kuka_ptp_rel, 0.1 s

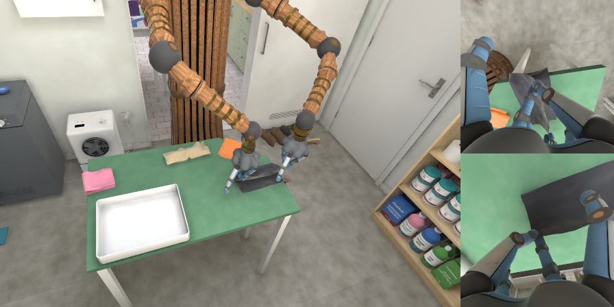R joints 10 82 -125 73 92 -54 35, 702 8 920, -1 0 -100, 86 50 -1, 0, tips 0 -10 182, 115 0 177, -1 6 182, -116 0 177. L joints 45 72 -112 85 72 -67 -98, 698 263 925, 0 0 -100, 82 58 0, 0, tips 0 -1 179, 116 0 177, -5 -12 184, -115 0 177. Torso joints 555. Base. Camera 1398 -402 1860, -64 30 -70, 34 94 9

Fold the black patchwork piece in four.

R: PTP_REL {A1 -0.37, A2 -0.63, A3 0.06, A4 -1.37, A5 0.23, A6 0.08, A7 -0.88}
L: PTP_REL {A1 -0.58, A2 -0.45, A3 0.05, A4 -1.36, A5 0.07, A6 0.38, A7 -0.65}
SET_torso({t1 -0.9})
